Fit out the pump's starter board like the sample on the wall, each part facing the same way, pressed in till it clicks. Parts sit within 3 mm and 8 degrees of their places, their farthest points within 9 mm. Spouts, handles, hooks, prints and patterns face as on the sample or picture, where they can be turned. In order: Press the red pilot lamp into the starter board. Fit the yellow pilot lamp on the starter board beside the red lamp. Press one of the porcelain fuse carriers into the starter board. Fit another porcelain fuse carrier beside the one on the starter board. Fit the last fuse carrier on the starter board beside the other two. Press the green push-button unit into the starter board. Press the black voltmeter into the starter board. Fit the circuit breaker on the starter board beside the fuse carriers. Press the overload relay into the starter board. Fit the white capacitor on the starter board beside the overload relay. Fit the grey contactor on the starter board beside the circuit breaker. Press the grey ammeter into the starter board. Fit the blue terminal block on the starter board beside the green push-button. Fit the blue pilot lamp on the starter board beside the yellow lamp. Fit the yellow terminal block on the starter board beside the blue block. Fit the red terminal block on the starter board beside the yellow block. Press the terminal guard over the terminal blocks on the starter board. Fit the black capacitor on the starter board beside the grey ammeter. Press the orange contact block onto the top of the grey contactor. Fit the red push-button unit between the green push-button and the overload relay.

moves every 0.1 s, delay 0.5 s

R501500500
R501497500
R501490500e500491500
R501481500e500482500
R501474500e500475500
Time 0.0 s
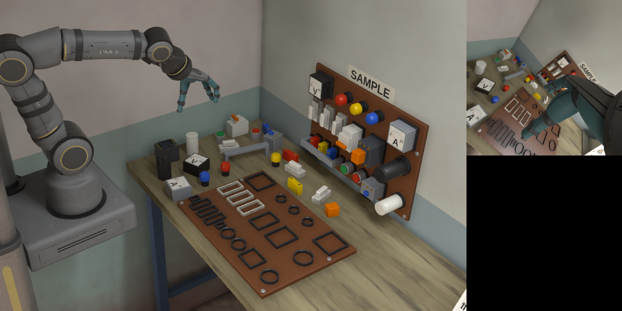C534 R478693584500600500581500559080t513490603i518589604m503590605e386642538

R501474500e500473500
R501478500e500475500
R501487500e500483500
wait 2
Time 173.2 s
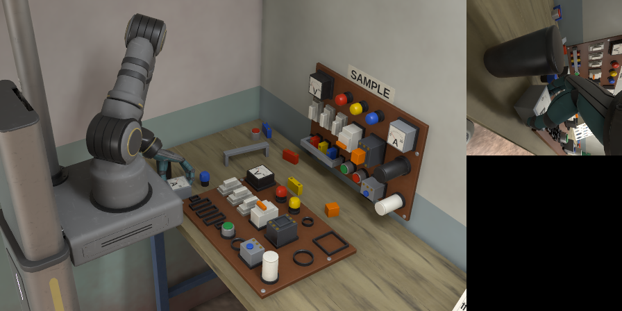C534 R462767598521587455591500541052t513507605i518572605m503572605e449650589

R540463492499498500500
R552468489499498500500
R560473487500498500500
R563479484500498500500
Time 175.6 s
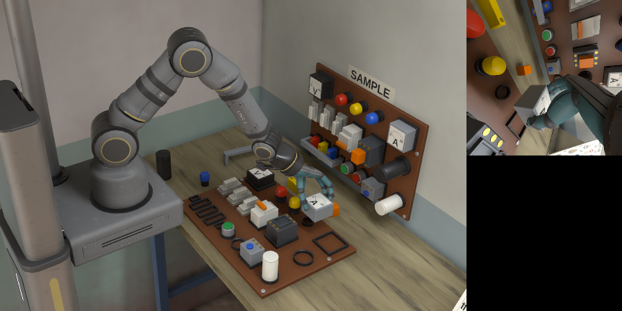C534 R556750554526586457585501552052t513507605i517572605m504572605e478643550

hold
hold
hold
R500500500
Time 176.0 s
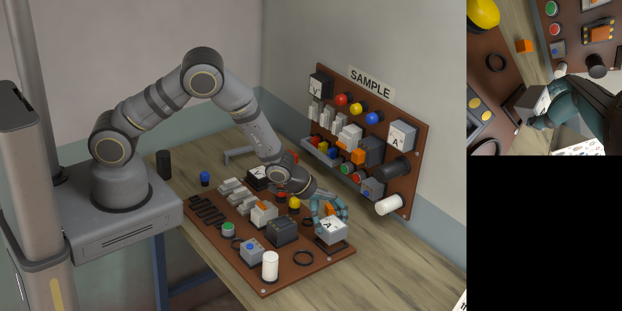C534 R563757541526587457585500553052t513507605i517572605m504572605e485650539

hold
hold
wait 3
R499499501
hold
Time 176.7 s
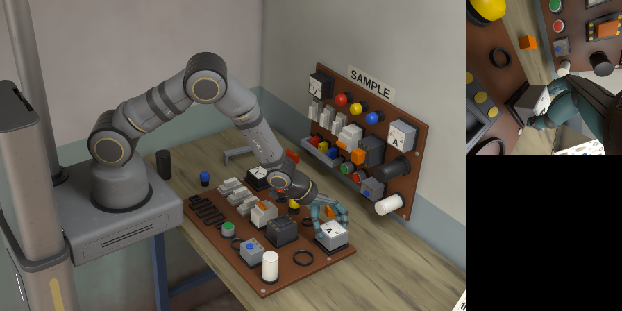C534 R563760541527587458584500554052t513507605i517572605m504572605e487652537

hold
R500500500
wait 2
R500501500
R500502502501499500500
R501504502502499499500
R501505502
R501506501
R500506500
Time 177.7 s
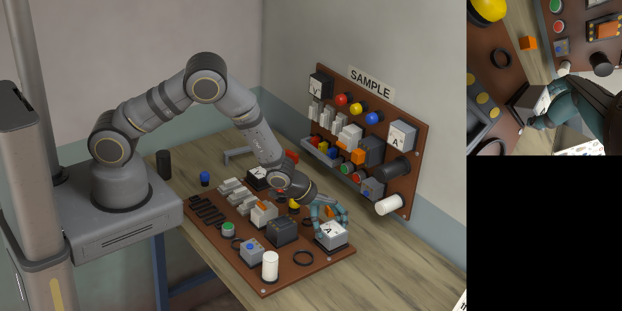C534 R562760541527587458584500554052t513507605i517572605m504572605e487652537

R500505500
R500504500
hold
hold
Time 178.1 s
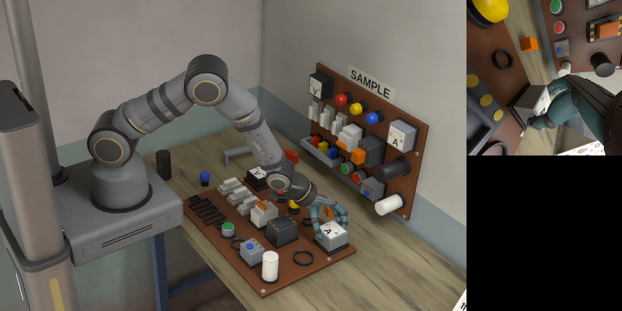C534 R563761541527587459584499554052t513507605i517572605m504572605e487653536

R500500500
R500502500
R500504500
R500506500
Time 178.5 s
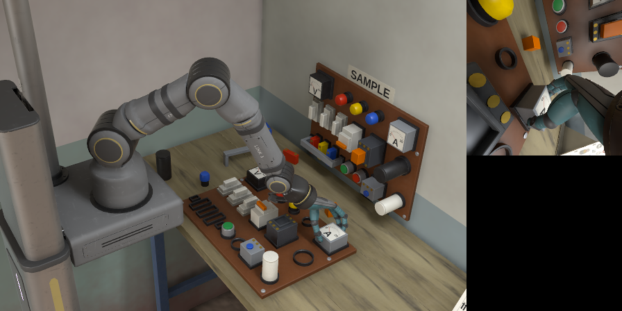C534 R563763541528587459584499554052t513507605i517571606m504572605e488654536

R500508500
R500510500t504530494
R500511500
R500512500
R500514499t504531495i500482498
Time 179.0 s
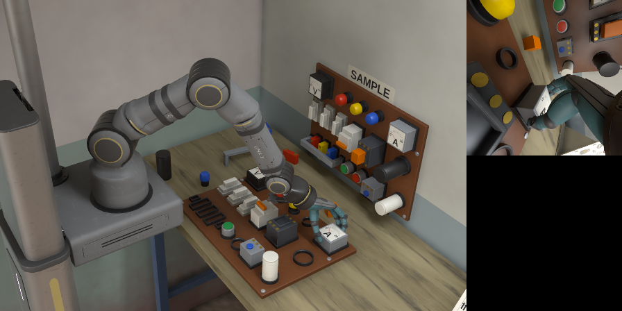C534 R563763541528587459584499554052t512507605i517571605m504572605e489655536

R500516499
R500518499500499502500
hold
R502501499500500501500
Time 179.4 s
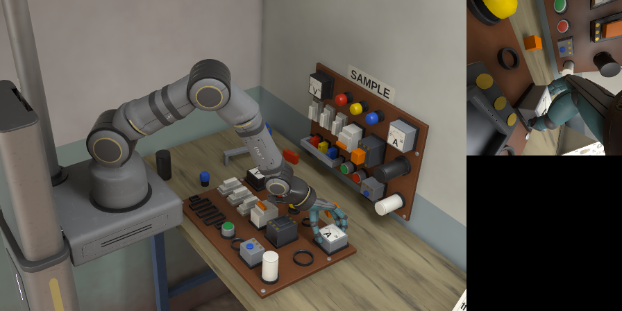C534 R563764542528587459584498554052t511506604i517571605m503572605e489656536

hold
hold
hold
hold
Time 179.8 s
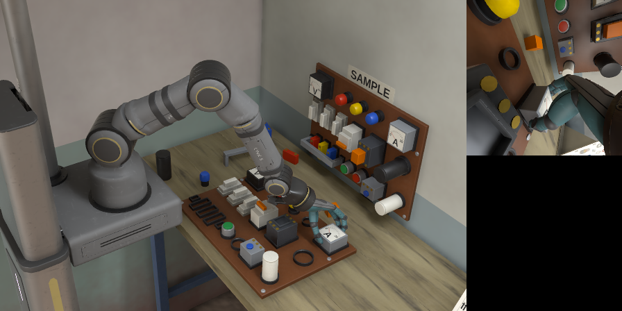C534 R563765542529586459584497554052t509506604i516570605m503571605e490656536

hold
R500502499501498502500t502519498i500490499m500494499
R500499499501497503500t500503500i500498500m500499500
R500492499t500499500i500501500m500501500
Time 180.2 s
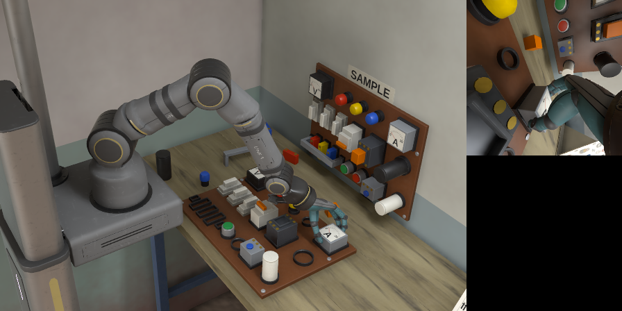C534 R563764542528587459584498554052t510505604i517570605m504571605e489656537

R500483500t499498500i500501500m500501500
R498475505501500500500t499498500i500501500m500502500
R496472513502501501500t499498500i500502500m500502500
R492475527505502503500t500495500i500507500m500506500
R489481541508502505500t501496500
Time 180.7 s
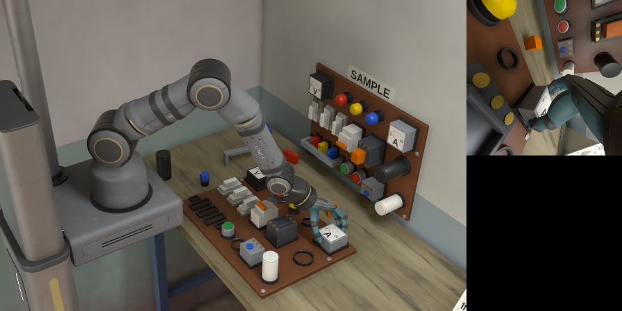C534 R563764542527588460583500555055t512504604i517572605m504572605e489655536

R485486553510503507500t502498500i501504500
R484489560512504508500
R483490563513504508500
R482492563513504508500
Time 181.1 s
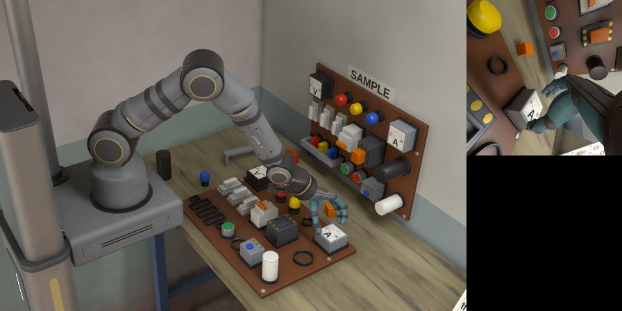C534 R562756544526588461583499555059t511502604i517574605m504574605e485650537

R482493563513504508500
R482495563513504508500
R483495563513504508500
R483496563513504507500
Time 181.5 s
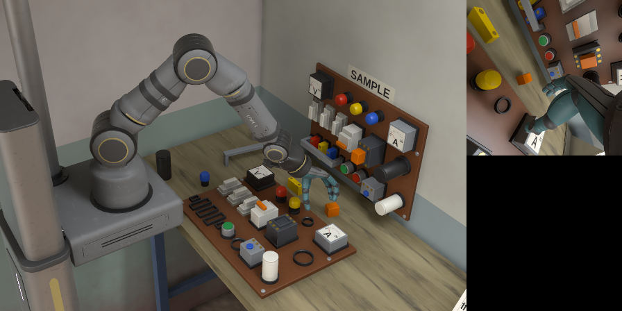C534 R557751562518594471586500552067t512499604i518579606m504579605e481645546

R482497563514505507500
R482498563514505507500
R482498563514504507500
R482499563514504506500
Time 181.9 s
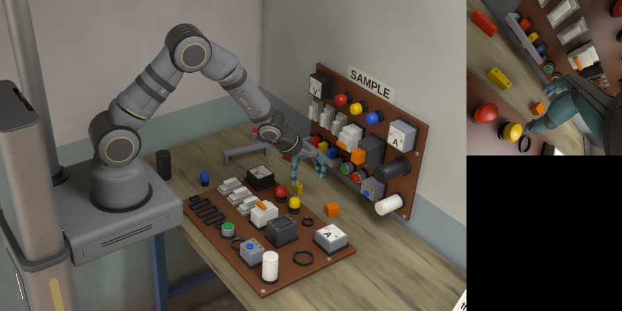C534 R550749584508599486588500548067t512499604i518579606m504579605e476644557

R482500563514504506500
R482501563514504506500
R482502563514504506500
R482503563514504506500
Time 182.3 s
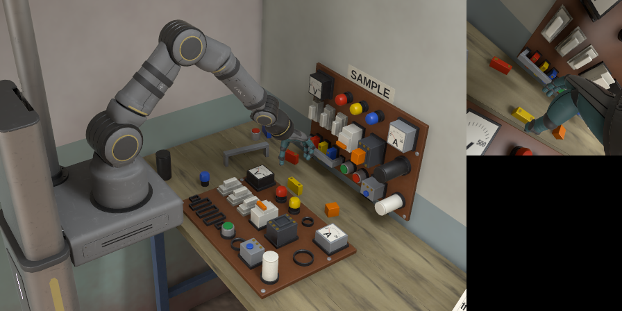C534 R543748607499600501591501543067t512499604i518579606m504579605e473645567

R482504563515505505500
R482505562515505505500
R482508561515504505500
R483511559514504505500
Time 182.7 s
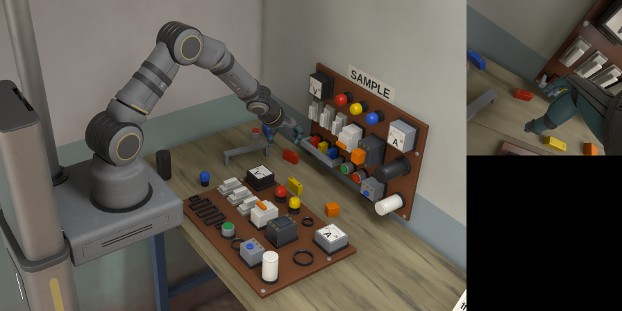C534 R537748629492598518592501538067t512499604i518579606m504579605e471649574

R485515551512503504500e510530512
R489518542509503503500e509531512
R498520529
R506520519
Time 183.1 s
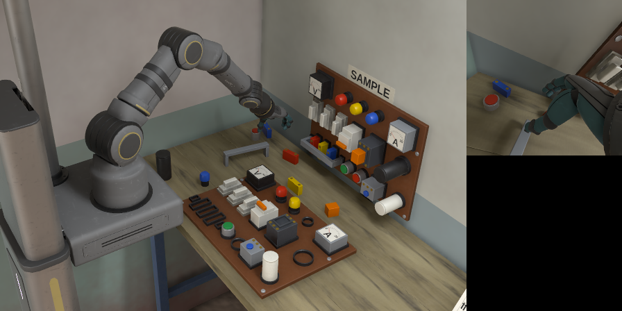C534 R530750651487593535594501533067t512499604i518579606m504579605e471655581

R511516511
R511509509501500500500
hold
R504500503
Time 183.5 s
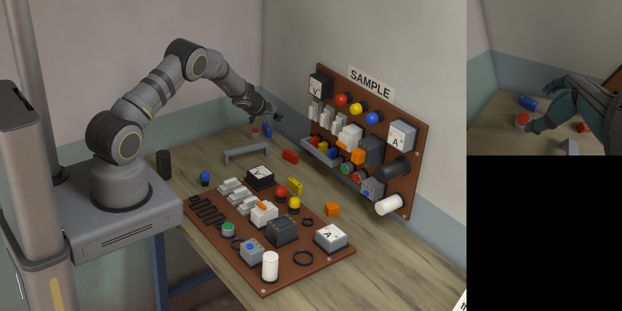C534 R525755669484587547595501530067t512499604i518579606m504579605e473665586

hold
hold
hold
hold
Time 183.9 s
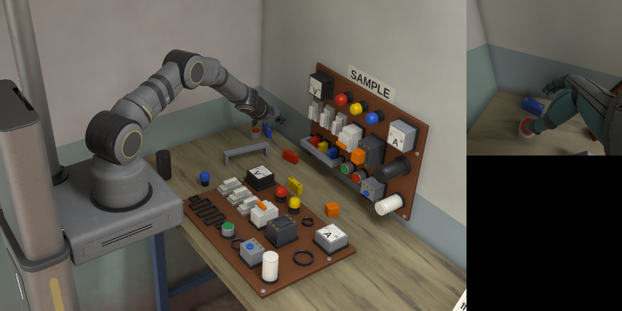C534 R528761673484586548596502529067t512499604i518579606m504579605e471674592

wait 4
Rt500506500i500496500m500495500
R501500499
R501501499t500506500i500496500m500495500
R501501500t500506500i500496500m500495500
R501501500t500506500i500496500m499495500
R501501501500500499500t500505500i500496500m499495500
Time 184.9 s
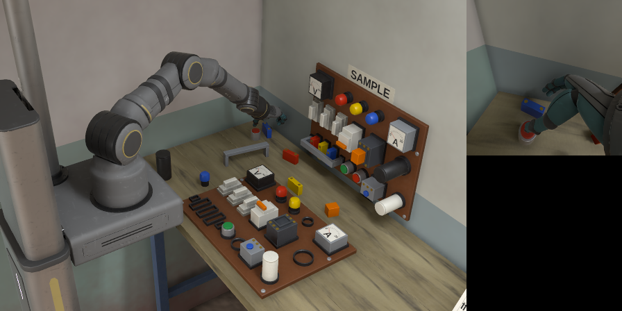C534 R529761674484586548596501529067t512499604i518579606m504579605e470675593

Rt500505500i500496500m500495500
R500501500t500505500i500496500m500495500
R501501500i500495500m500495500
R501502500t500504500i500495500m500495500
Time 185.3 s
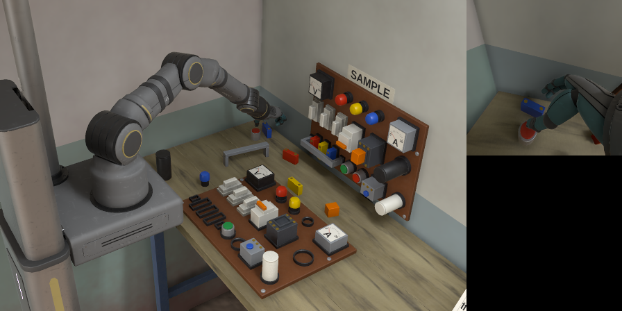C534 R529761674484586548596501529055t513506604i518574605m504573605e470676593

R502504503t500504500i500495500m500495500
R501508505500500499500t500504500i500495500m500495500
R500512507t500503500i500495500m500495500
R499513507t500504500i500494500m500495500
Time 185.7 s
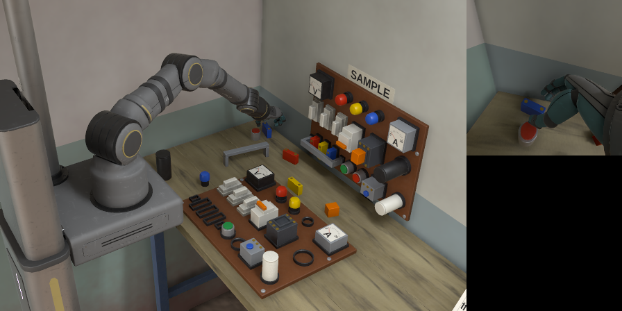C534 R529762674485586548596500529042t513512604i518569605m503566605e470677594

R499510505i500494500m500495500
R499506503t500504500i500494500m500495500
Rt500504500i500494500m500495500
R500501500t500504500i500494500m500495500
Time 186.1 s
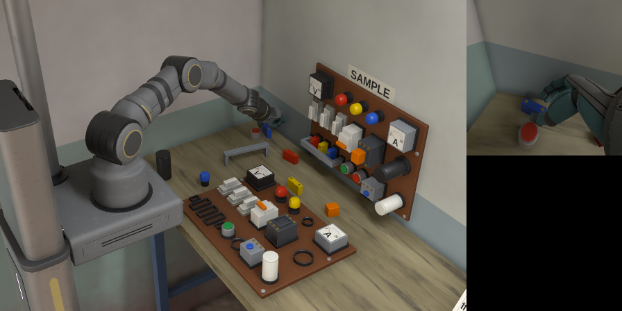C534 R529763675485586548596500529033t513516604i518563606m503561605e469679595

Rt500504500i500494500m500495500
Rt500504500i500494500m500495500
Rt500499500i500494500m500495500
Rt500504499i500497499m500499499
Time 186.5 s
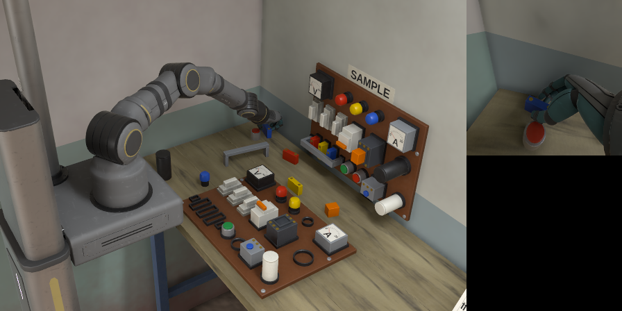C534 R529767677486587548596500529023t513520604i518556606m503555605e467684597

Rt501511497i499494497m500498498
Rt502518495i499492496m500497498
Rt502517495i499491496m500496498
Rt501517495i500489496m501494498
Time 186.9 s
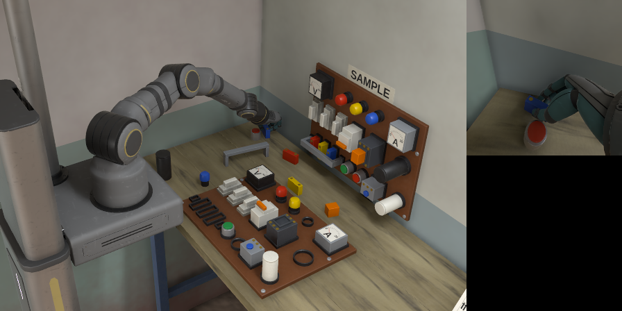C534 R529767677486587548596500529014t513523605i518550606m503549606e467685597

R500496499
R500490497
R498483490m500494497
R493477481500501501500
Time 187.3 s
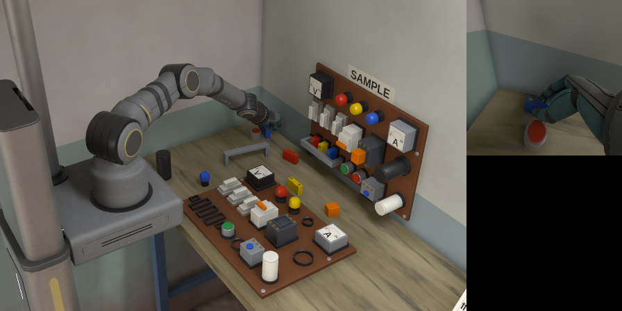C534 R529767677486587548596500529011t513525604i517549605m503549605e467685597

R489469478500498501500
R488462479500493500500
R489464476500487500500
R488469468500482500500
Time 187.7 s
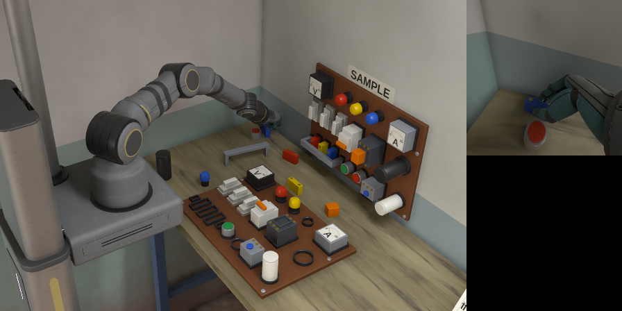C534 R529766677486586548596500529011t513525604i518548605m504549606e467683597

R487476460500478500500
R486481455500476500500
R485486453500475500500
R485490452500475501500
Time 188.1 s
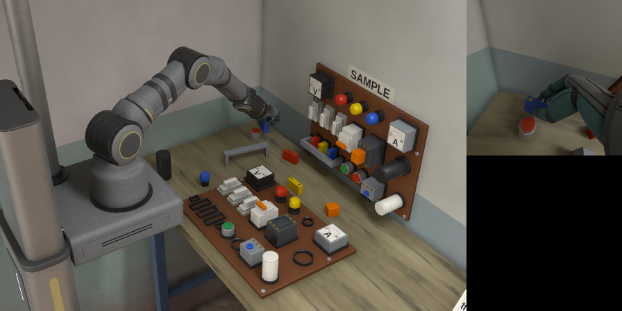C534 R526757671485586548595500531011t513525604i518548605m504549605e475669587

R484494451500475501500
R484497450500476501500
R484499450500476501500t503517495e503495462
R484500451500475501500e500495468
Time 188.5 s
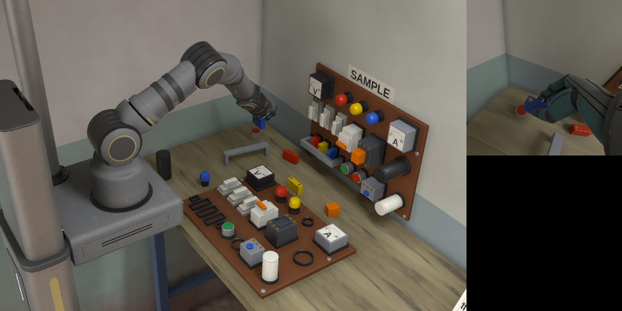C534 R522748659475587543586499551011t513525604i518548605m504549605e485660568

R484501451500475501500e498496472
R484502451499475501500e498498474
R484503450499476501500e498498477
R484504451499476501500
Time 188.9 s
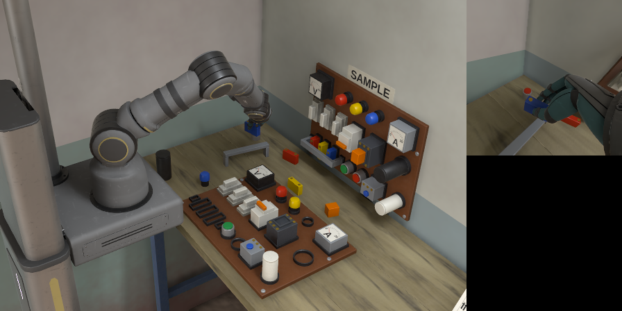C534 R515745640463587533565499576011t513525604i518548605m504549605e490657546

R484505451499476502500
R483505451499475502500
R483506451499475501500
R483506451499475501500
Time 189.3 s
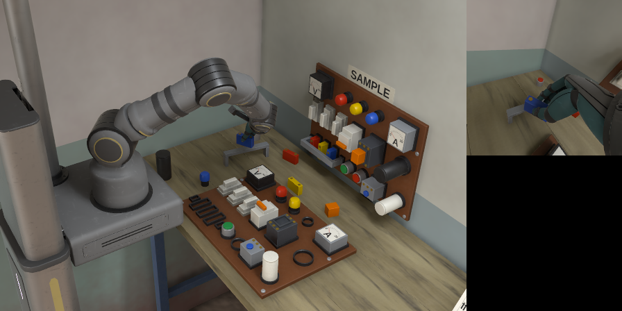C534 R510745626456587523544499590011t513525604i518548606m504548605e490656539

R484508451499476501500
R484508451499476501500
R483509452499476501500
R483510452499476501500
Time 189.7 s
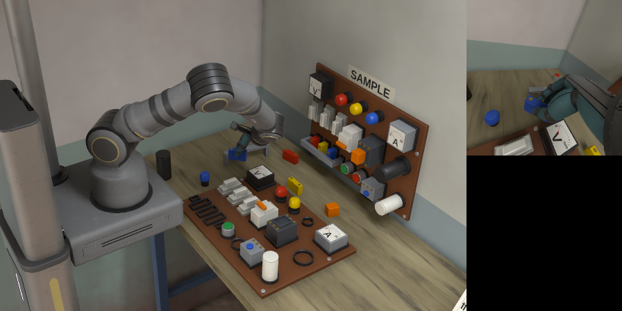C534 R504747607451587507513500599011t513525604i518548606m504548605e489655531

R483511453499475502500
R483513453499475501500
R484515456499478501500
R486517461499483501500
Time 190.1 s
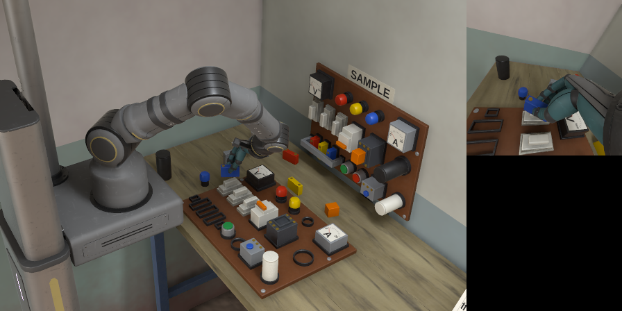C534 R499749592451587494488500599011t513525604i518548606m504548605e488655528

R490517471500489501500
R494516483500494501500
R498513493
hold
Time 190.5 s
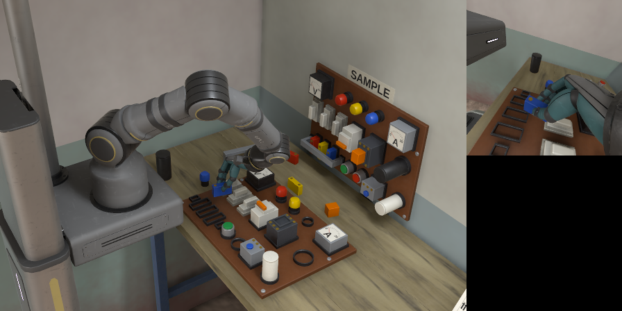C534 R493752576455587481461500592011t513525604i518548606m504548605e488656525

hold
hold
R500500500
hold
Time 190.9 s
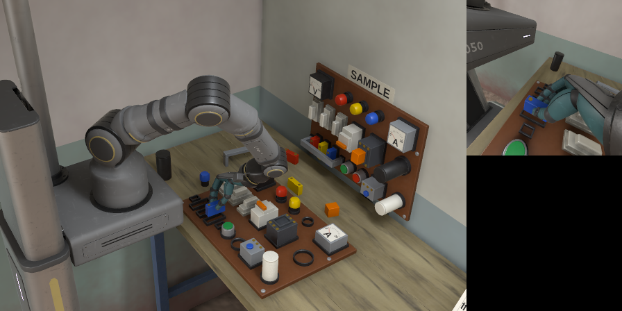C534 R490758564458587474446499584011t513525604i518548606m504548605e489659523

hold
hold
hold
R500500501
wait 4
R499501502500499499500
R499503504500498499500
R499504504
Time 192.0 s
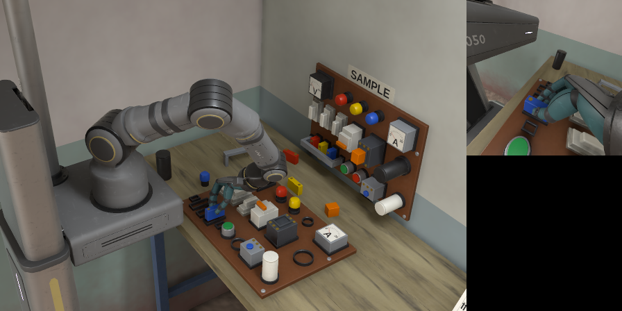C534 R489760564458587473446500584011t513525604i518548606m504548605e490660523

R500505502500498500500
R500506500
R500506500
R500504500
R500502500
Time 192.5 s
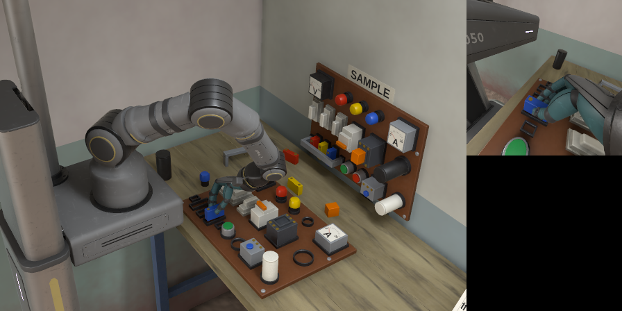C534 R489761565459587473445500583011t513525604i518548606m504548605e490660524

hold
hold
Rt501518493i498488495
R501502500t502526489i498483492m500491496
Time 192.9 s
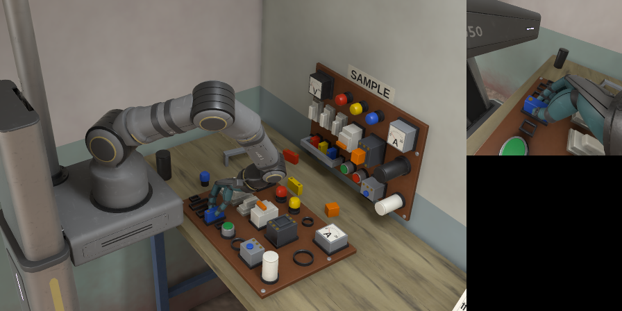C534 R489763565459587472444500583011t513525604i518548606m504548605e491662525

R501504500t503528488i498482492
R501506500i500481491m500490495
R500507500
R500508500
R500510500
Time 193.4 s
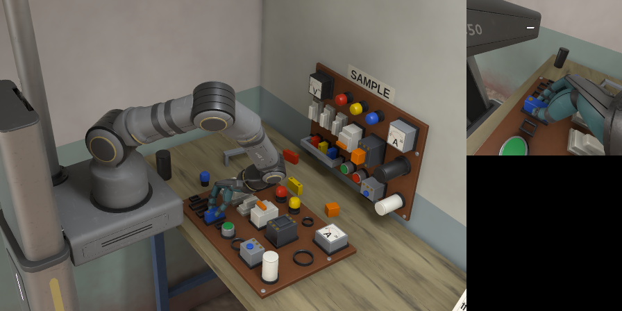C534 R489763565459587472444500583011t513525604i518548606m504548605e491662525

R501512500
R501514500
R501515500
R501500501500500500500
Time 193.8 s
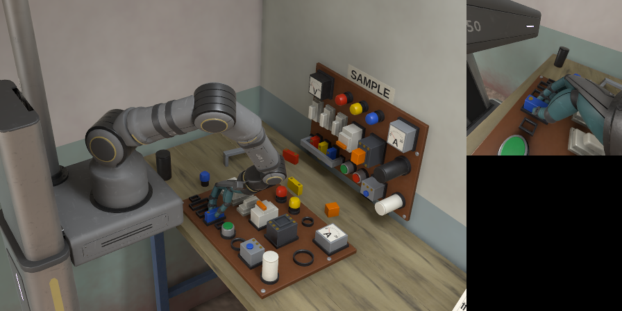C534 R489764565459587472444500583010t514525604i517548605m503548605e492663525

R501499500
R501500500500501500500
hold
hold
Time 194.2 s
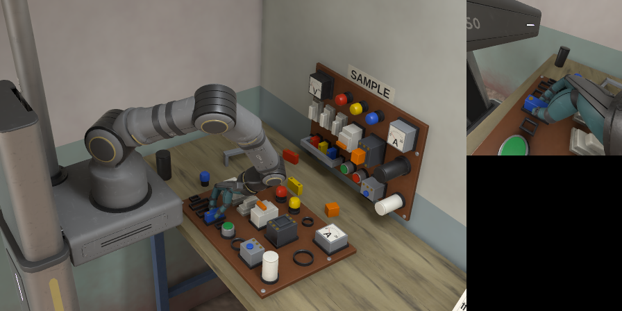C534 R489765565459587472443500582010t515525604i515547605m503547604e492664525

hold
R501500500500501499500t502520493i502486494m501493497
R501498500t500506499i501496499m500498500
R501490500t500499500i499500500m500501500
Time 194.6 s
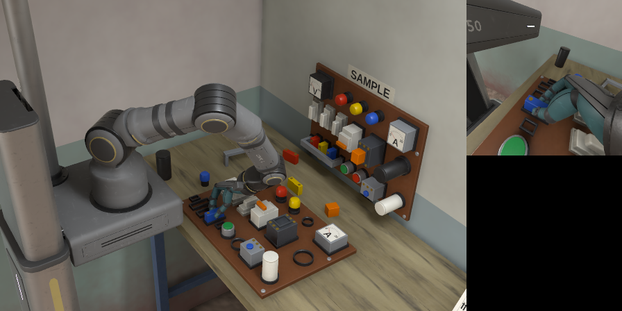C534 R489765565459586472443500582010t514525604i515547605m502547604e492663525

R500482502500501499500t500499500i498501500
R499476509502501497500t501499499i499501499m500501499
R496477519504501495500t501498499i499502499m500502499
R494483530506500491500t500495500i500508500m500508500
R492489538507500489500t499490501i501514501m500513501
